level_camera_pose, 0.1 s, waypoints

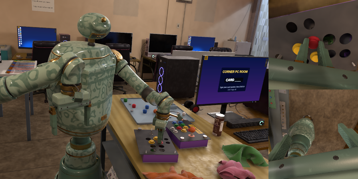R -191 352 730, 1 100 1, -73 1 -68, 110. L 172 558 1070, 0 100 0, -31 0 -95, 21. Base. Camera 1463, 2 27 96, 100 -7 0
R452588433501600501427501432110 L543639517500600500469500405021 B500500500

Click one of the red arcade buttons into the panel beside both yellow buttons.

L543639517500600500469500405029
